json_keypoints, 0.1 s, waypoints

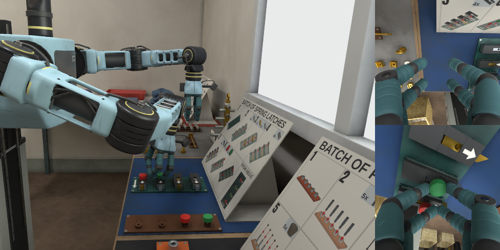R 375 -19 48, -22 -10 -97, 42 -91 0, 18, tips 18 -17 130, 19 18 131, -19 6 127, -19 -6 127. L 506 197 189, 0 -1 -100, 0 -100 1, 30, tips 19 23 131, 19 -23 131, -19 -23 131, -19 23 131. Base. Camera 371 -888 419, 11 97 -24, 99 -10 4
{"right": {"points": [401.7, -7.6, 164.4, 367.3, -1.8, 48.0, 383.3, -36.6, 47.8], "thumb": [18.5, -16.7, 130.4], "index": [18.6, 17.8, 130.7], "middle": [-18.6, 5.8, 126.6], "ring": [-18.6, -5.6, 126.8]}, "left": {"points": [506.2, 198.0, 309.1, 506.6, 172.4, 189.3, 506.4, 222.1, 189.0], "thumb": [18.5, 23.0, 131.0], "index": [18.6, -22.8, 130.9], "middle": [-18.6, -23.1, 131.1], "ring": [-18.6, 22.9, 130.8]}, "base": [0.0, 0.0, 0.000]}

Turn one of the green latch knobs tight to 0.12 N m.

{"right": {"points": [401.2, -18.5, 164.2, 380.0, 5.7, 48.0, 369.4, -15.8, 47.9], "thumb": [18.6, -1.8, 124.5], "index": [18.6, -5.7, 119.9], "middle": [-18.6, -3.7, 121.7], "ring": [-18.6, 3.9, 121.9]}, "left": {"points": [506.1, 197.2, 309.1, 506.7, 171.4, 189.1, 506.3, 222.3, 189.0], "thumb": [18.5, 23.8, 131.3], "index": [18.6, -22.9, 130.8], "middle": [-18.6, -23.5, 131.2], "ring": [-18.6, 23.8, 131.3]}, "base": [0.7, -0.6, -0.001]}
